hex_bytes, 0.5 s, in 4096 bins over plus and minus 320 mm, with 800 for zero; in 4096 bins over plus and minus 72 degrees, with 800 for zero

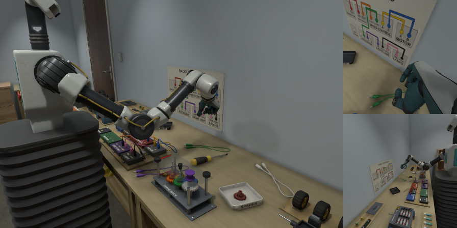R 138 351 1048, -31 92 25, 65 1 76, 8, tips 18 31 107, 18 64 108, 7 43 74, -10 40 66, -21 39 60. Base. Camera 533, -1 31 95, 100 3 0

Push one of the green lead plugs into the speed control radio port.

7A884EAAE8DB7FB621E97800800800800800800800800800800800800800800800800800800
